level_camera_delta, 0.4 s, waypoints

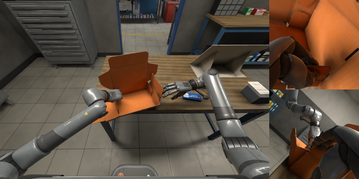R 212 503 386, -63 77 -3, -76 -63 -18, 86, tips 17 -4 123, 28 97 125, 6 99 125, -17 99 121. L -122 549 393, -18 88 43, -91 2 -42, 0, tips 14 -41 123, 24 -53 125, 6 -54 123, -14 -42 56. Base. Head 0 49. Camera 1390, 0 75 66, 100 0 0

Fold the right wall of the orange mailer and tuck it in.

R489492496494501492501t500500500i500500500m500503500r500499500 L499517498499500501500t509462477i498523489m500517490r500500500 B500500500 E503500
